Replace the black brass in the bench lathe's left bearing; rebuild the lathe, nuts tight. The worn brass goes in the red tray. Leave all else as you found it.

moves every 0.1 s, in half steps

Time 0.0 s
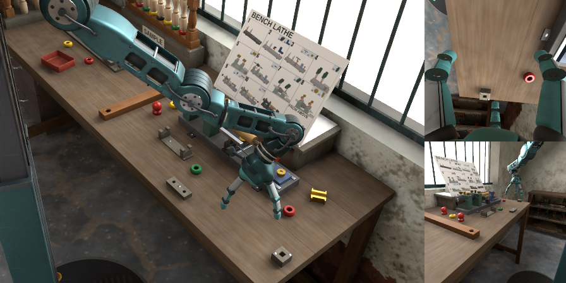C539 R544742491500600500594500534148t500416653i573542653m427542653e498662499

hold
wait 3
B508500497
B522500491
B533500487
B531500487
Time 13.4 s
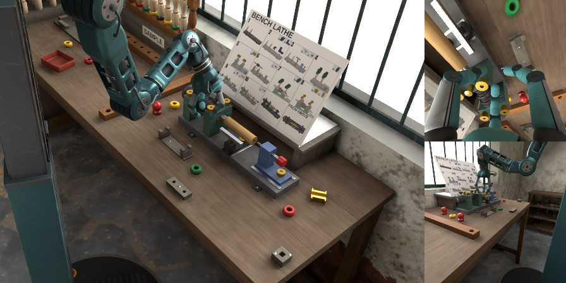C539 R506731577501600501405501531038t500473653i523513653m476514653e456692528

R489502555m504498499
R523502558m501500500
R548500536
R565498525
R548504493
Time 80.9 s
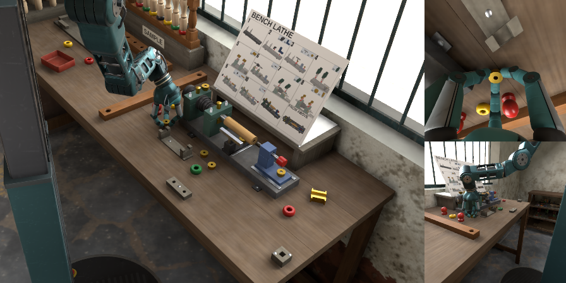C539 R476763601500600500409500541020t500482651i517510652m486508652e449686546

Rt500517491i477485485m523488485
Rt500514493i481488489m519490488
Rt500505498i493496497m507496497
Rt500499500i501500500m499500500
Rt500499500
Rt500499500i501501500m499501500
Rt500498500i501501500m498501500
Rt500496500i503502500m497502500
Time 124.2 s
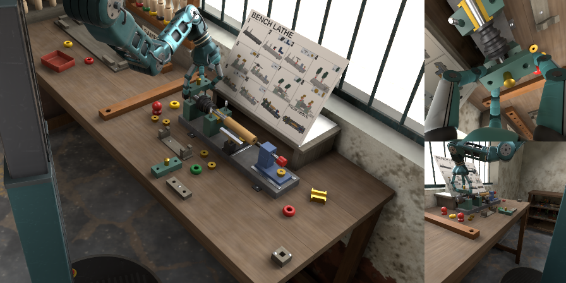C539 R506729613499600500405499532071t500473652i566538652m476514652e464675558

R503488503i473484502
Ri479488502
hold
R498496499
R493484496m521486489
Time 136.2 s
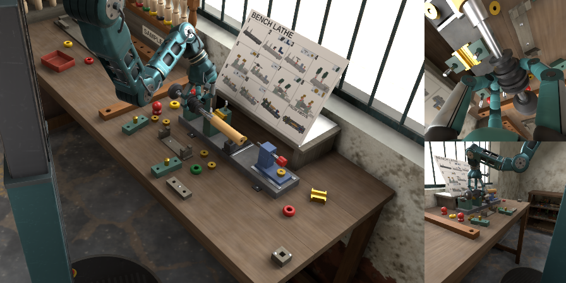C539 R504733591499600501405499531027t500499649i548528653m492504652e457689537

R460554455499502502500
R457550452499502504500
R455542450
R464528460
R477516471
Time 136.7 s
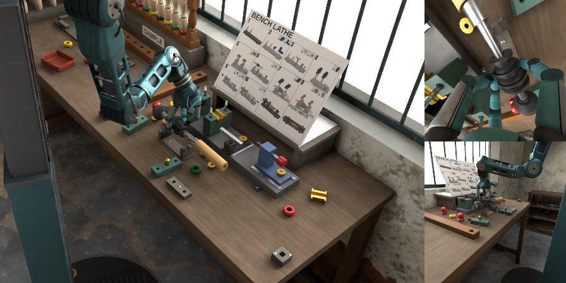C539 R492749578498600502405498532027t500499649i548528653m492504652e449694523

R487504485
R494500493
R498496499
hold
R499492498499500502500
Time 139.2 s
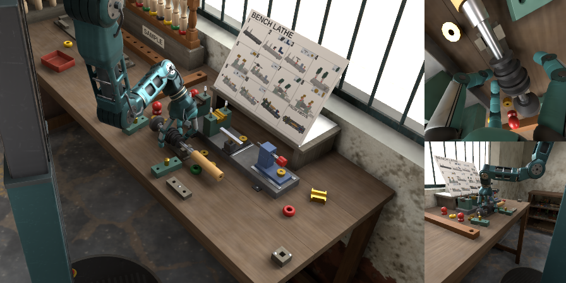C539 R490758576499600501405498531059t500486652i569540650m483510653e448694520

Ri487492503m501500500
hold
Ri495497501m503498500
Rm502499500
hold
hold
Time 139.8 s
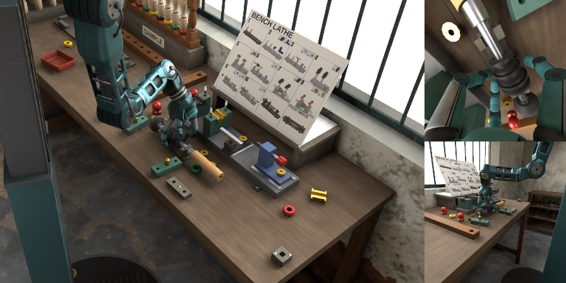C539 R490758576499600501405498531048t500486652i557533652m486508653e448694520

R500482500
R500462500
R501446504500498500500
R505440511500494500500
R517444532500484500500
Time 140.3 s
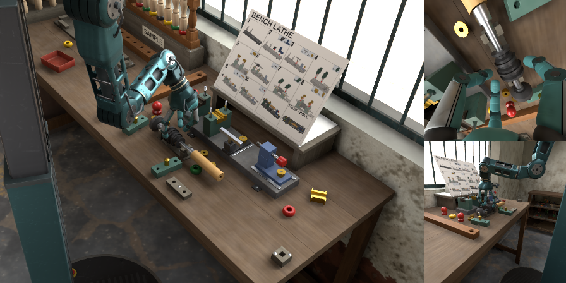C539 R490748577499600502404498529047t500486652i557533652m486508653e448694521

R531450551498472499500
R536442561498468499500
R533430559500470500500
R531426558500470500500
R532438555499468498500
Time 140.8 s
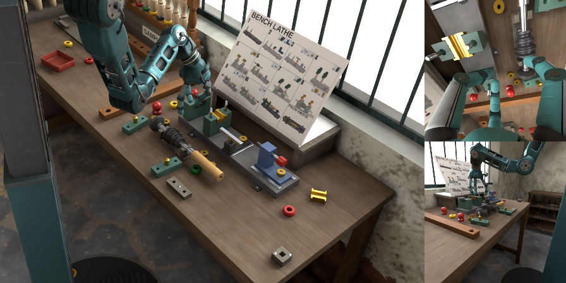C539 R498733591499600500400499505047t500486652i557533652m486508653e455690535

R532480553499470498500
R529522550500474500500
R522538540502480499500
R513532525502486499500
R505520509
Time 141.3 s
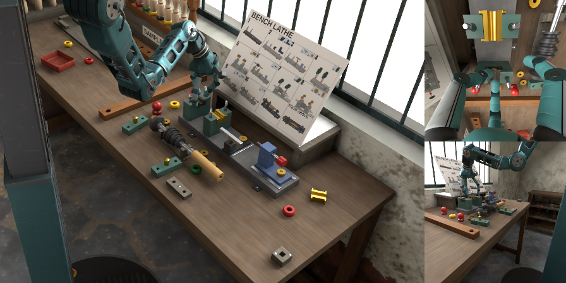C539 R506733604500600499402499480047t500486652i557533652m486508653e460686542

R501506502
hold
hold
Rt500496500i492495500m489507500
Ri477487500m487508500
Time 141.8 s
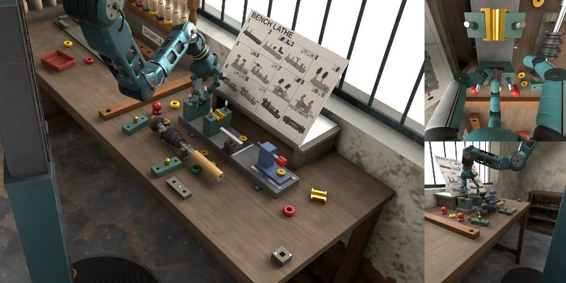C539 R506734604500600500402500480048t500485652i555532652m485509653e460686542

Ri482489502m482510502
Ri484491502m480511502
Ri486492501m480512501
Ri484491499m481511499
Ri484491499m483510498
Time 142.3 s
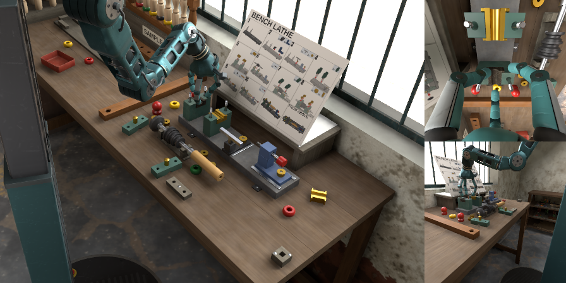C539 R506734604500600500402500480051t500482652i529517654m457525654e460686542

Ri486492498
hold
hold
R500520500
R500538500
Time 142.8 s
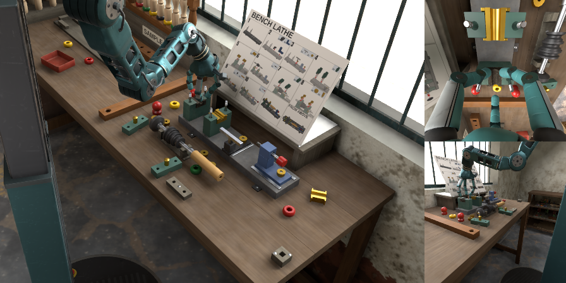C539 R506736604500600500402500480049t500482652i516509652m446531653e460686542

R500542500
R500534500
R500520500
hold
hold
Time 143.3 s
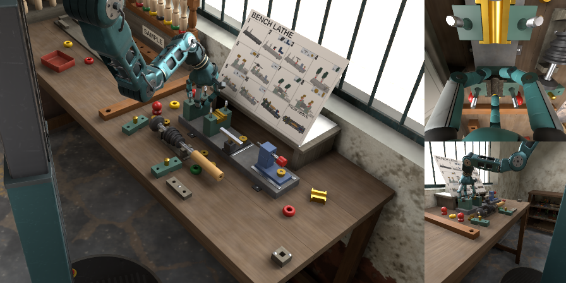C539 R506743604500600500402500480049t500482652i515509652m446531653e459686541

R499500498
Rt500502500i498499500m502499500
Rt500504500i496498500m507496500
Ri496498500m510494500
Rt500504500i496498500m510494500
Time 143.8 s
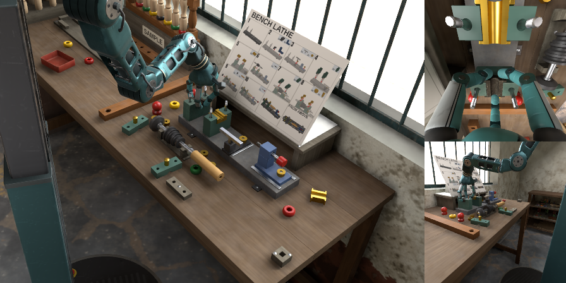C539 R506743604500600500402500480039t500486652i512507653m452528653e459686541

Rm510494500
Rt500503498i495497497m505497499
Rt500510495i486492491m515491498
R502500499t500516491i479488485m524486495
R502496499t500515491i480488485m525485494
R500480500t500512493i481489487m528484493
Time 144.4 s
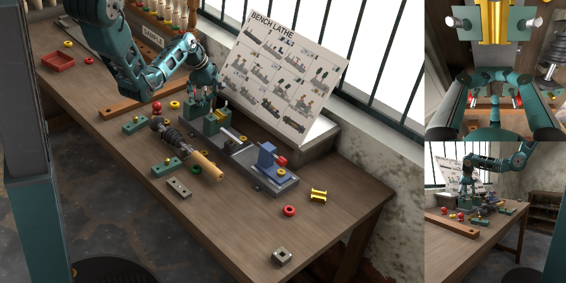C539 R506743604500600500402500480029t500493649i507504650m454527653e459686541

R500458500t500512493i482490488
R498434501m527485494
R492416500i482490487
R464416498500492500500t500514492i479488484m530482492
R436424493500482500500t500516490i477487481m534480490
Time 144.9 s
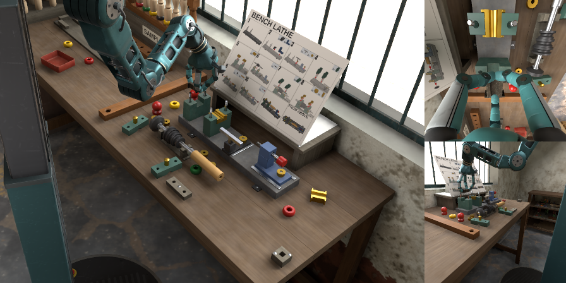C539 R503726604500600500403500478028t500493649i506504650m454527652e459686542

R418432490500476500500t500518488i474485478m537478488
R412434492500476500500
R412436492498476501500
R412438492499476502500
R410446492499476502500
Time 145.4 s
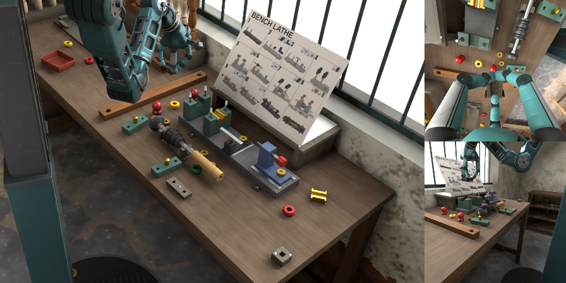C539 R480708602501600500410501457028t500494649i506503650m454527652e451688541

R406460491499474502500
R404494490500474500500
R402526490500474500500
R404546490499474502500
R407552489499474502500
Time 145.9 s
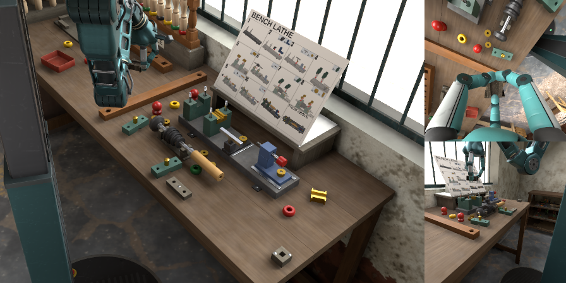C539 R456707600501600500421501438028t500494649i506503650m454527652e441691535

R408554491501474502500
R408552491501474502500
R408552491501476502500
R408552491501476502500
R410552490501474502500
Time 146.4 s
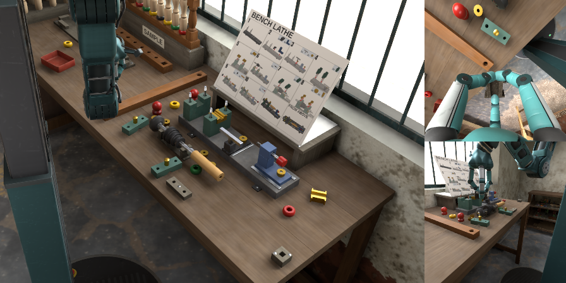C539 R429724597501600499440500420028t500494649i506503650m454527652e436693526

R410552490501474502500
R408552491501476502500
R408552491501476502500
R406548491501474502500
R404544490501474502500
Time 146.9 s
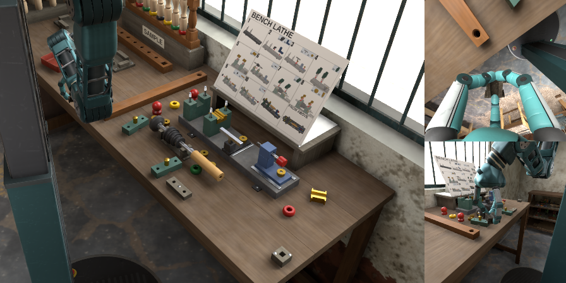C539 R404738594501600500461500408028t500494649i506503650m454527652e431693524

R402536490501472502500
R399526489501472502500
R395518490501472502500
R395514490501472502500
R400512491501472502500
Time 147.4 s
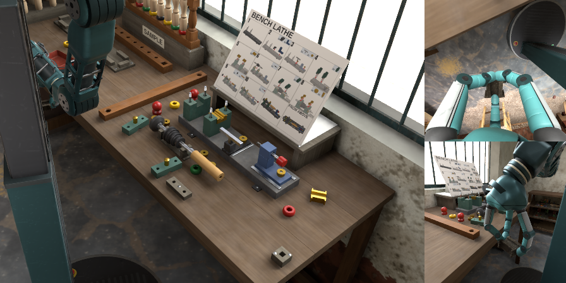C539 R376746592501600500486500401028t500494649i506503650m454527652e420690528

R410510490499474502500
R431506492499480502500
R457502495501488502500
R479500498501494502500
R491500498
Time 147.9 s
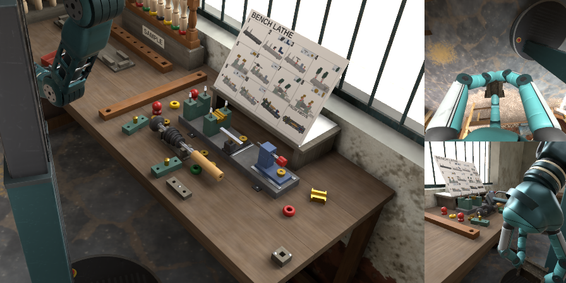C539 R360748590501600500502500400028t500494649i506503650m454527652e411686531

hold
R498498501
hold
R500498500
hold
B499500495
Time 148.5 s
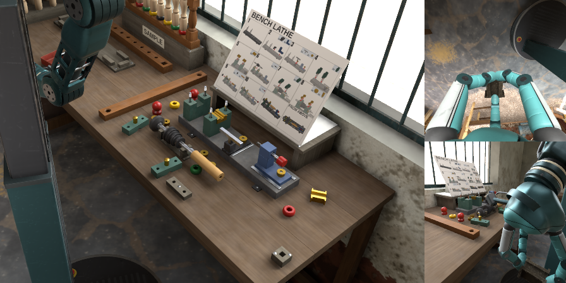C539 R359748590500600500502500400028t500494649i506503650m454527652e410686531

B498500486
B496500475
B495500465
R500498500 B493500456
B492500448
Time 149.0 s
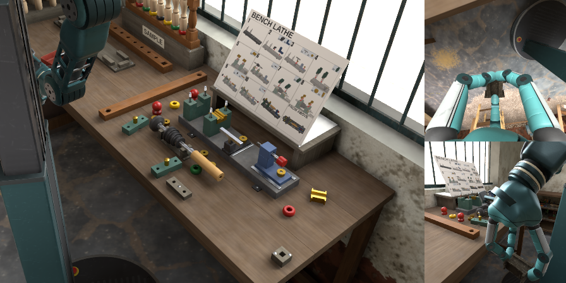C539 R366748596500600500492500400028t500494649i506503650m454527652e412686532

R502498501 B491501441
B490501435
B489501429
B488501426
B488501422
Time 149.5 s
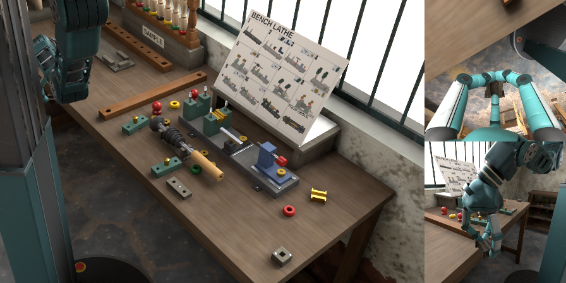C539 R385748605500600500470500405028t500494649i506503650m454527652e415686533

B488501421
B488501420
B488501420
B488501423
B488501427
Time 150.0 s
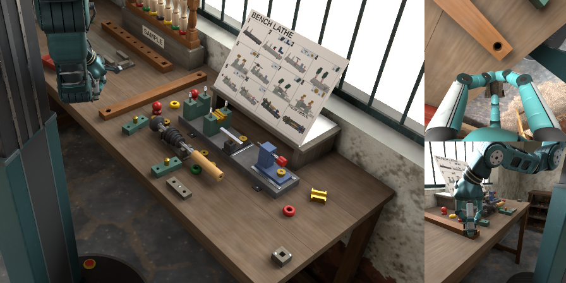C539 R414748611500600500440500420028t500494649i506503650m454527652e418686532

B489501432
B491501438
B492501445
B493501452
B494501461
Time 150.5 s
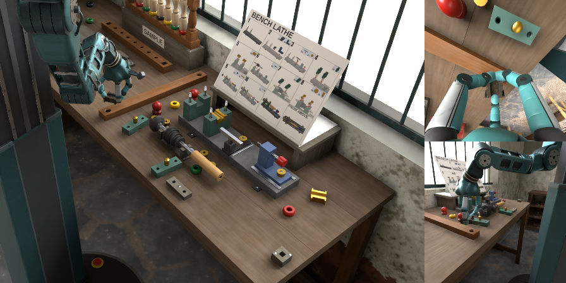C539 R434748609500600500424500435028t500494649i506503650m454527652e421686532

B496501471
R498498501 B497501481
B498501490
R498498501 B497501496
B492501498
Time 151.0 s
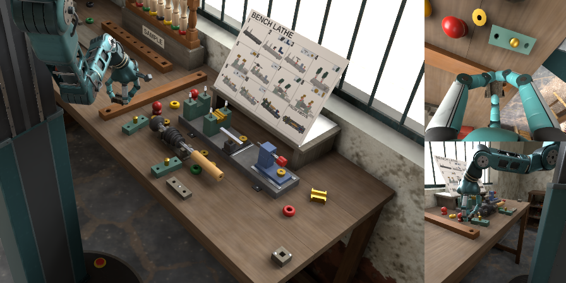C539 R439748608500600500420500440028t500494649i506503650m454527652e421686532

B483501497
B474501496
B467500497
B460500497
B453500494
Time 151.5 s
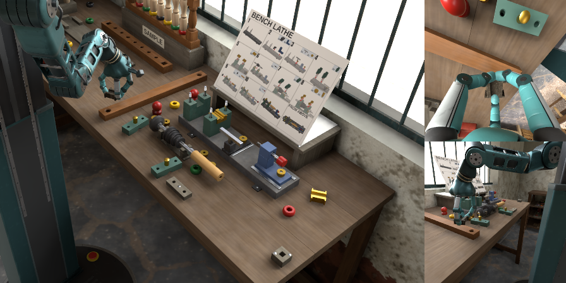C539 R430748616500600500418500442028t500494649i506503650m454527652e410686540

B447500491
B442500489
R498500501 B437501487
B434501486
B432500487
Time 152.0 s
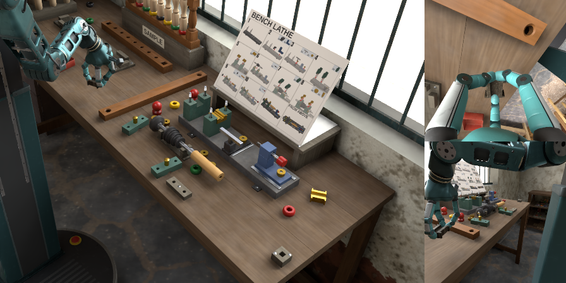C539 R413748632500600500416500446028t500494649i506503650m454527652e387686560

B430500486
B429501483
B430501483
B431501485
B432500485
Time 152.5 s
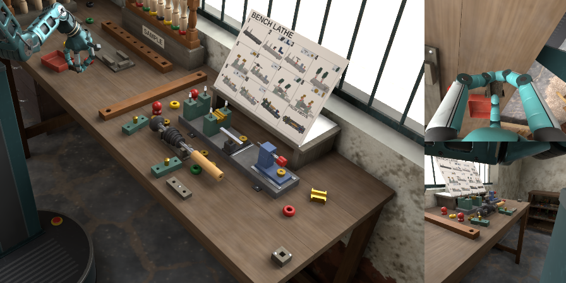C539 R388748657500600500412500452028t500494649i506503650m454527652e360686584

B436500485
B440500485
B445501485
B451500487
B457500491
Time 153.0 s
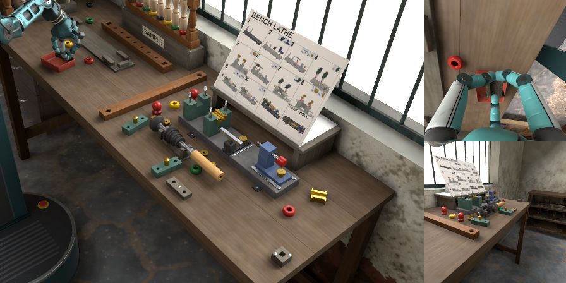C539 R371748678500600500410500456028t500494649i506503650m454527652e339686606

B464500492
B472500492
B480500494
B488500496
hold
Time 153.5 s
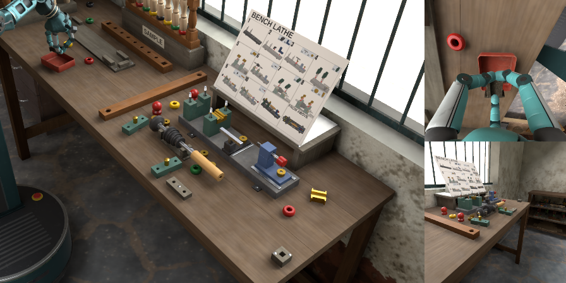C539 R364748687500600500409500458028t500494649i506503650m454527652e330686616

hold
hold
hold
hold
hold
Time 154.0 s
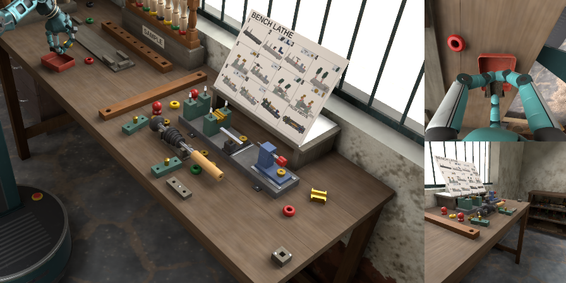C539 R364748686500600500409500458028t500494649i506503650m454527652e330686616

hold
hold
hold
hold
hold
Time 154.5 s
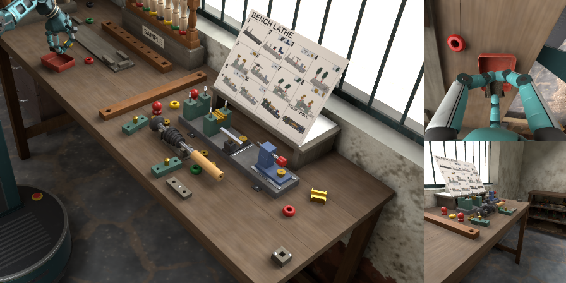C539 R364748686500600500409500458028t500494649i506503650m454527652e330686616

R495516497501502502500
R492534492500504506500
R493542491
R496540495501502504500
R498534499
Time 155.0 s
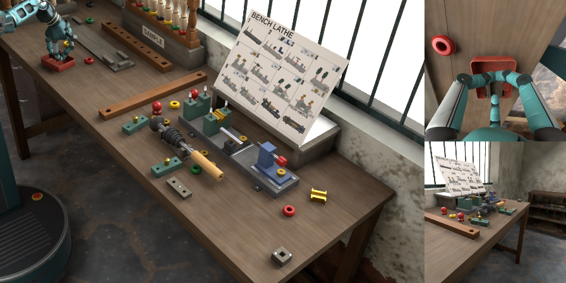C539 R363755685497600499408497460028t500494649i506503650m454527652e331686616

R498528501
R500522500
R499520498
R499512498
hold
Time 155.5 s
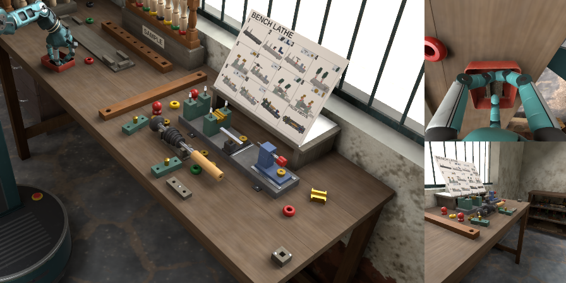C539 R363763685496600500408496461028t500494649i506503650m454527652e331685618

hold
Rm513492499
R500502500m486508499
Rm484509498
Rm484510498
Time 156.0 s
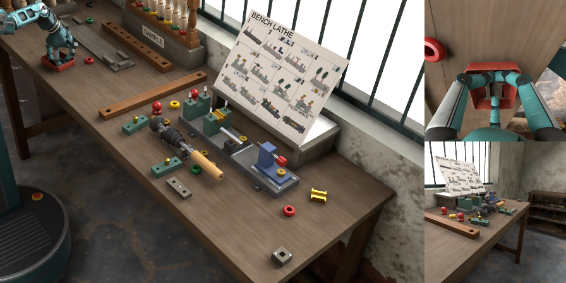C539 R363763685496600500408496461035t500494648i505503649m443533652e331685618

hold
Rm498501500
Rm503498501
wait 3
R502480499
R505460495
